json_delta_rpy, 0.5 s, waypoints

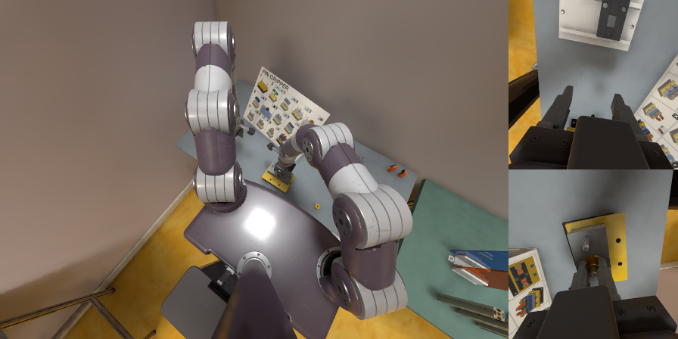R 335 116 99, 0 0 -100, -100 0 0, 18. L 325 380 148, 1 1 -100, 100 -1 1, 65. Base. Camera -10 36 919, 31 22 -92, 57 -82 0

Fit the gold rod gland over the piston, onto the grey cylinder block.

{"right": {"position": {"x": 0.4, "y": -0.4, "z": 2.5}, "grip": 0.31}, "left": {"position": {"x": 0.0, "y": 0.1, "z": -0.1}}, "base": {"forward": 0.1, "left": 0.1, "turn_left": 0.0}}
